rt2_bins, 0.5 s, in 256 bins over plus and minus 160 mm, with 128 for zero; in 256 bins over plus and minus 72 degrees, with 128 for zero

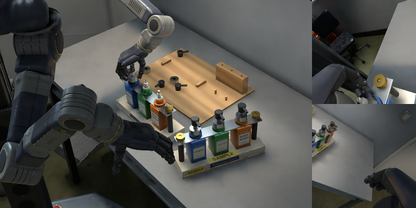R 271 -522 384, 0 0 -100, 98 20 0, 96, tips 15 -12 123, 21 106 124, 4 106 125, -13 107 122, -28 104 102. L 331 122 160, 0 0 -100, 97 -26 0, 31, tips 17 -24 124, 24 -69 125, 6 -70 125, -10 -41 58, -22 -40 52. Base. Camera 212 -1287 1160, 10 77 -63, 98 -19 -7

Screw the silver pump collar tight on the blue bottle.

0 128 128 128 128 128 128 0 128 128 128 128 128 128 128 128 128 128 128 128 128 128 128 127 128 128 128 127 193 151 128 131 128 128 125 128 128 125 128 128 128 129 128 129 129 128 128 128
